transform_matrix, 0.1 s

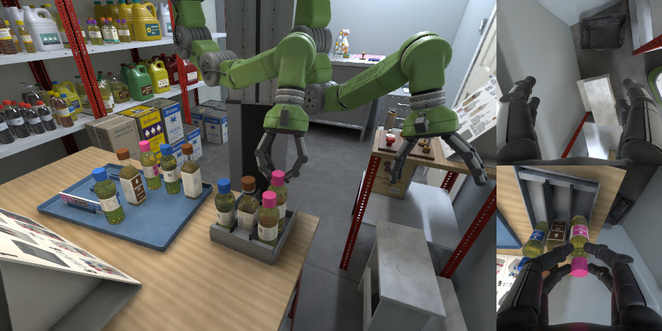R 484 158 174, 42 -3 -91, 7 100 0, 13, tips 18 -15 147, 18 14 147, -18 19 145, -18 -19 145. L 422 484 172, 33 27 -91, -45 -80 -40, 126, tips 18 74 147, 18 -74 147, -18 -74 147, -18 74 147. Base. Camera 942 193 472, -83 -19 -52, -22 98 -1
right matrix: -0.907 0.066 0.416 0.484 0.059 0.998 -0.029 0.158 -0.417 -0.002 -0.909 0.174; gripper: 0.013; thumb: 0.018 -0.015 0.147; index: 0.018 0.014 0.147; middle: -0.018 0.019 0.145; ring: -0.018 -0.019 0.145
left matrix: 0.832 -0.450 0.326 0.422 -0.538 -0.799 0.269 0.484 0.140 -0.399 -0.906 0.172; gripper: 0.126; thumb: 0.018 0.074 0.147; index: 0.018 -0.074 0.147; middle: -0.018 -0.074 0.147; ring: -0.018 0.074 0.147
base: 0.000 0.000 0.000

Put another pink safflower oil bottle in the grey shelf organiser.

right matrix: -0.906 0.064 0.419 0.484 0.059 0.998 -0.026 0.158 -0.419 0.001 -0.908 0.158; middle: -0.018 0.007 0.141; ring: -0.018 -0.007 0.141
left matrix: 0.832 -0.450 0.326 0.421 -0.538 -0.799 0.269 0.485 0.140 -0.399 -0.906 0.172
